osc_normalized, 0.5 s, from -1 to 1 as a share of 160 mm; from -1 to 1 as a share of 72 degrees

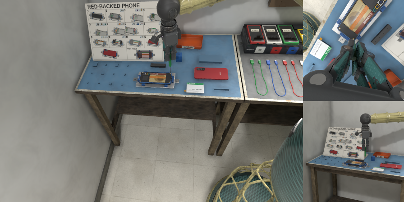R 744 -103 962, 0 -1 -100, 84 -54 0, 6. Base. Camera 271 425 1585, 46 -37 -81, -72 -69 -9

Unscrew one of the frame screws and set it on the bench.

[0.000, 0.003, -0.003, -0.002, -0.003, -0.769, 1.00, 0.000, 0.000, 0.000]
